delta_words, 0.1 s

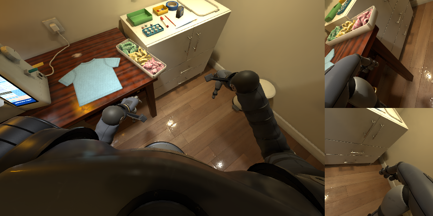R 266 471 341, 1 100 7, 19 -7 98, 96, tips 15 -12 123, 21 106 124, 4 106 125, -13 107 122, -28 104 102. L -142 568 246, 0 100 2, -19 1 -98, 96, tips 15 12 123, 21 -106 124, 4 -106 125, -13 -107 122, -28 -104 102. Base. Camera 802, 0 91 42, 100 0 0

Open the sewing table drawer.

R right 0 tipaway 0 L right 0 tipaway 0i500500500 B498500525
